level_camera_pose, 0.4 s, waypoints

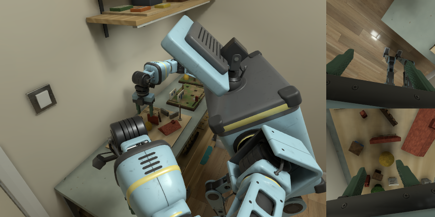R -126 625 893, 0 100 0, 94 0 -34, 64. L -88 497 332, 1 100 0, 9 0 100, 110. Base. Camera 741, -2 56 83, 100 4 0
R469656473500600500594500466064 L478624333501600500509500600110 B500500500

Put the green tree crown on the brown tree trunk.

R448660446499600501596501472064
